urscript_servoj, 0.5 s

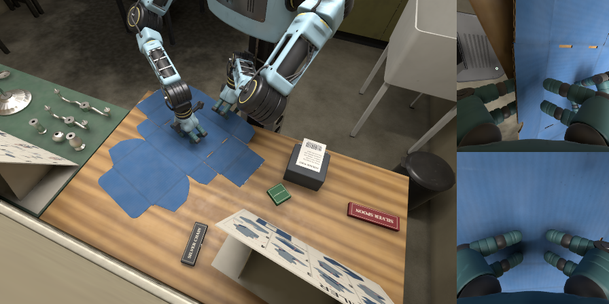R joints 40 20 -84 91 44 -75 -22, 346 -12 -4, -1 8 -100, -9 99 8, 29, tips 19 -21 107, 19 24 109, -19 24 109, -19 -22 107. L joints 58 6 -132 118 23 -91 -40, 199 28 23, 40 3 -92, 91 7 40, 25, tips 19 20 107, 19 -21 108, -19 -21 109, -19 19 106. Torso joints 788. Base. Camera 662 478 776, -40 -37 -84, -69 73 0
servoj([0.6955, 0.3575, -1.4740, 1.5922, 0.7734, -1.3064, -0.3874]) # right
rq_move(189) # right
set_thumb([0.019, -0.021, 0.107]) # right
set_index([0.019, 0.024, 0.109]) # right
set_middle([-0.019, 0.024, 0.109]) # right
set_ring([-0.019, -0.022, 0.107]) # right
servoj([1.0075, 0.0972, -2.3037, 2.0570, 0.3928, -1.5906, -0.7012]) # left
rq_move(198) # left
set_thumb([0.019, 0.020, 0.107]) # left
set_index([0.019, -0.021, 0.108]) # left
set_middle([-0.019, -0.021, 0.109]) # left
set_ring([-0.019, 0.019, 0.106]) # left
set_torso([0.788])
set_base([0.000, 0.000, 0.0000])

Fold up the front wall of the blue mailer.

servoj([0.6841, 0.3607, -1.4780, 1.5797, 0.7675, -1.2808, -0.3926]) # right
rq_move(173) # right
set_thumb([0.018, -0.028, 0.113]) # right
set_index([0.019, 0.025, 0.110]) # right
set_ring([-0.019, -0.027, 0.112]) # right
servoj([1.1973, 0.2905, -2.2784, 2.1983, 0.4409, -1.5008, -0.7932]) # left
rq_move(196) # left
set_thumb([0.019, 0.022, 0.109]) # left
set_index([0.019, -0.021, 0.109]) # left
set_ring([-0.019, 0.021, 0.109]) # left
set_base([0.000, 0.000, -0.0006])
